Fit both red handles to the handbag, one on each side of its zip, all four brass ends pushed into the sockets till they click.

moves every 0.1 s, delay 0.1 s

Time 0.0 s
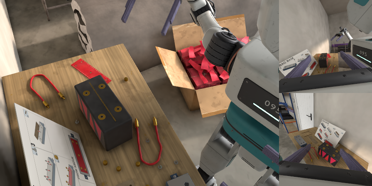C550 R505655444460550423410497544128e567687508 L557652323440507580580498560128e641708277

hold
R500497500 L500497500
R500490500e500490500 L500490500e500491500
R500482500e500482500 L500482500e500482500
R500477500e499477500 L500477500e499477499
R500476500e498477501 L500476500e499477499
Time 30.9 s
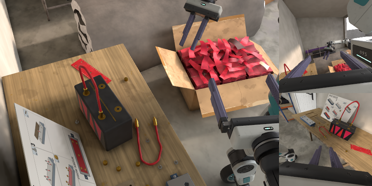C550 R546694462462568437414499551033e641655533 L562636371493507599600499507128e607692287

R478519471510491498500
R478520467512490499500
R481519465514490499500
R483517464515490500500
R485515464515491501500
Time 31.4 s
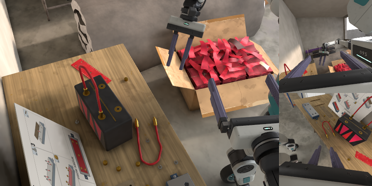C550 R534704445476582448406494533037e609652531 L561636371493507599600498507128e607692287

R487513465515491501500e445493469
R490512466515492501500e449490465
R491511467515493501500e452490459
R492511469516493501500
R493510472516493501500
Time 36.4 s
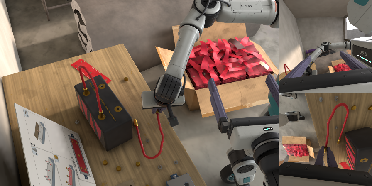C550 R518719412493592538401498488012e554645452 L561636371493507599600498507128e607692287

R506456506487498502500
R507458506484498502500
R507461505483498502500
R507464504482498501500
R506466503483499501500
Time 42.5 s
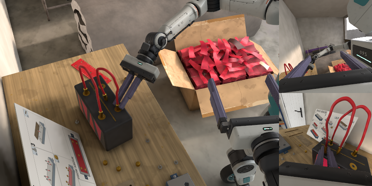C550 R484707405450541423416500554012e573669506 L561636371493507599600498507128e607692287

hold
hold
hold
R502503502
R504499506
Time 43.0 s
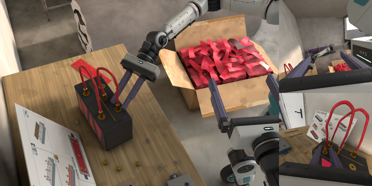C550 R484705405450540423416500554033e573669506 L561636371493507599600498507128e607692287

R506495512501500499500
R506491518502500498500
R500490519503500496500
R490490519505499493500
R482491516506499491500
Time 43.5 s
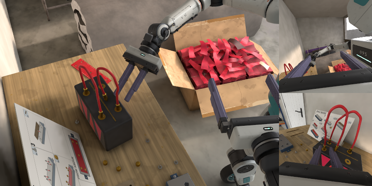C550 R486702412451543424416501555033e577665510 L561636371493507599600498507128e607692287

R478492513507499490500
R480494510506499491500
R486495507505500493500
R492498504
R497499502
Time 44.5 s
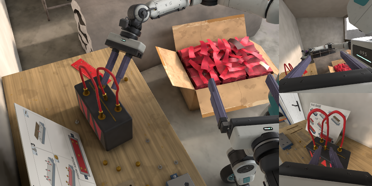C550 R476698419462559429416510554033e568660502 L561636371493507599600498507128e607692287

R499502498503505497500
R498504494504506496500
R496507491503506497500
R494510489502504498500
R493511489501502499500
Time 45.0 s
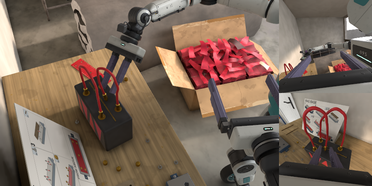C550 R475700416459564436422511562033e567657500 L561636371493507599600498507128e607692287

R494510491
R496507493
R498503496
hold
hold
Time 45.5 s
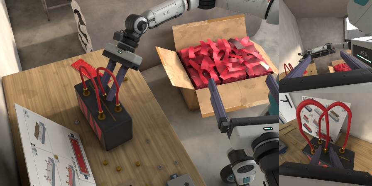C550 R472704412458565436423511562033e564658495 L561636371493507599600498507128e607692287

R500500501500500500467
hold
hold
hold
hold
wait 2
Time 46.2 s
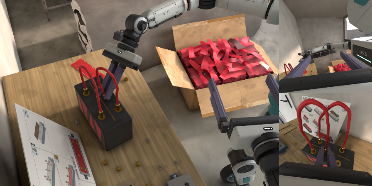C550 R472704412458565436423511562012e564659495 L561636371493507599600498507128e607692287

hold
R500497501
R499493503500502501500
R496491512500506504500
R493492521500510507500
R492494528499513508500
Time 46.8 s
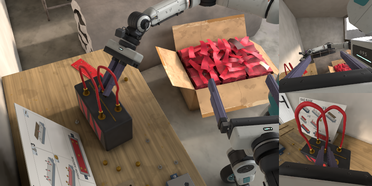C550 R471702416452564440426508567012e565657498 L561636371493507599600498507128e607692287

R492496529499514508500
R493497524499511507500
R495498517500507505500e506494509
R498500509500504503500
hold
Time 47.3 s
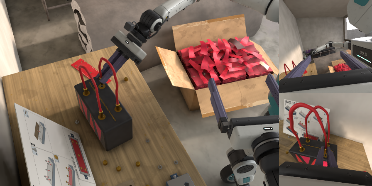C550 R468700429433556451440500580012e572654507 L561636371493507599600498507128e607692287

R500500500
hold
hold
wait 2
R498504501
R497508502
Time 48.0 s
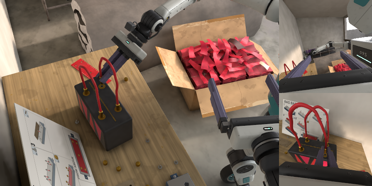C550 R468700429433555451441500581012e572654507 L561636371493507599600498507128e607692287

R498509502
R500507501
R501506500
R501507500
R500509500
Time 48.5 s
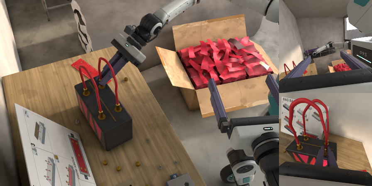C550 R467704429433555451441500581012e572655507 L561636371493507599600498507128e607692287

R499512500
R500515500
R500517500
R499519500
R499520499
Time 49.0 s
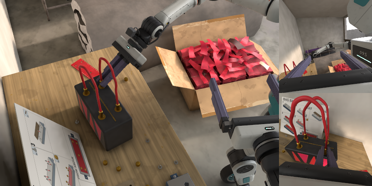C550 R467706430432554450441499581012e572657507 L562636371493507599600499507128e607692287

hold
hold
R499511500
R500506500
R500502499
R499498499
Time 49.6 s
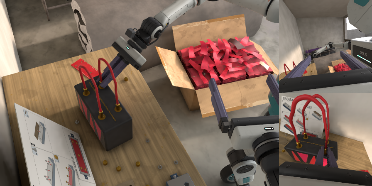C550 R467707429432554450441500581012e572657507 L562636371493507599600499507128e607693287

R499497499
hold
hold
R500497500499500500521
hold
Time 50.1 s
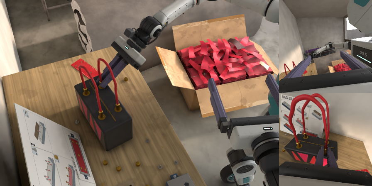C550 R467707429433556451441500581012e572657507 L561636371493507599600498507128e607692287

hold
R500497500500500501500
hold
hold
R502502502
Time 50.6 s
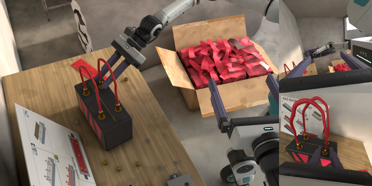C550 R467706429433555451441500581033e572656507 L561636371493507599600498507128e607692287

R505498503
R509493507
R513489511
R516486518
R517485526500499500500
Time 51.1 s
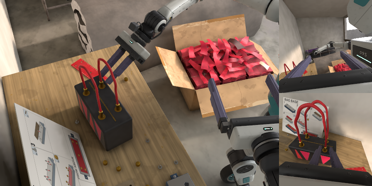C550 R472702433433556451441500581033e575655511 L561636371493507599600498507128e607692287

R515486530500498499500
R510489529501497499500e518494516
R506493524
R503497517500499499500
R502499510500499499500
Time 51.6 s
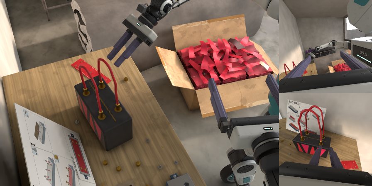C550 R478696448435556449439499579033e586653520 L561636371493507599600498507128e607692287

R500499504
hold
hold
L495503501499499500467
L488507503498497499460
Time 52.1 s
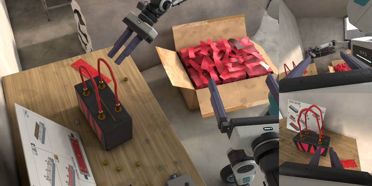C550 R478696449435557449438500578033e587653521 L561636371493507599600498507128e607692287

L477513506496495499460
L467519508494494498460
L460524510492492497460
L456527510491490497460
L454529510492490498472
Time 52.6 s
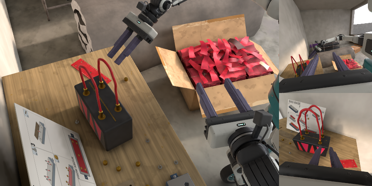C550 R478696449435557449438500578033e587653521 L545646376482518597598496519051e603690288

L453530509492490498500
L454530509492489497500
L456530508492489497500
L457530507493490498500
L458531507493490498500
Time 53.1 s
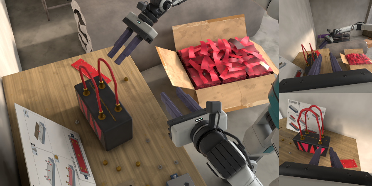C550 R478696449435557449438500578033e587653521 L521662381467533588593496536033e596687294

L459531507494490497500
L459531507494490497500
L459532506494490498500e486499521
L460533506494490498500
L460535507494490497500
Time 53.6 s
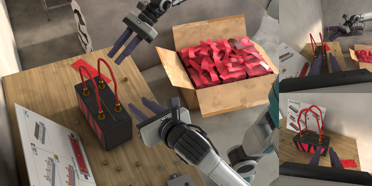C550 R478696449435557449438500578033e587653521 L498680386455545577585497552033e589685303

L460534506494490497500
L464532506494491498500
L469528505495492498500
L478521503497494499500
L486513502498496500500
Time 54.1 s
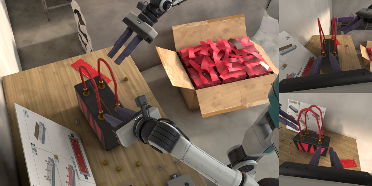C550 R478696449435557449438500578033e587653521 L480697390447555565577499564033e582682316

L493506501
hold
hold
hold
L495505504
L490510509500500499500
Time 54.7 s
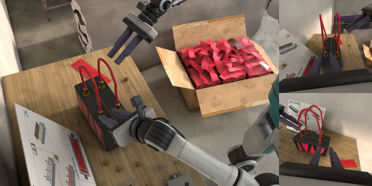C550 R478696449435557449438500578033e587653521 L477699390445555562575500566033e581681319

L487513514
L486513515500499500500
L488511513
L492508508
hold
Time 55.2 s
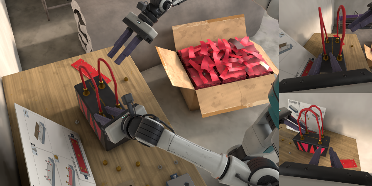C550 R478696449435557449438500578033e587653521 L471705397445556562575500566033e578679329

L499500501
hold
L500500500500500500467
hold
hold
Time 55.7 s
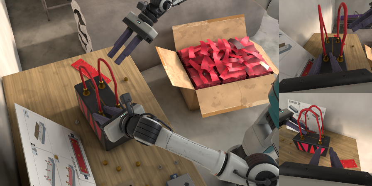C550 R478696449435557449438500578033e587653521 L470706398445556562575500566031e577678331

hold
hold
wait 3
L500504500
L500508500
L500513500
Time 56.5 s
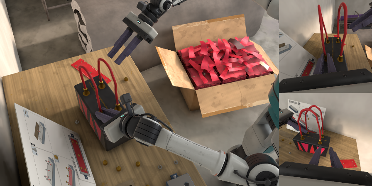C550 R479696449435557449438500578033e587653521 L470706398444555562575500566012e577678331

L500517500
L500519500
L500520500
hold
L500520500
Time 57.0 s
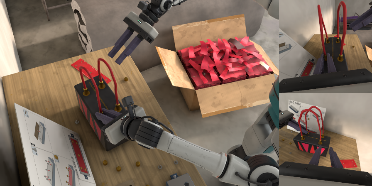C550 R479695449435557449438500578033e587653521 L470707398443553563575501567012e578680330

hold
L500519500
L500513500
L500507500
L500502500
L500498500
hold
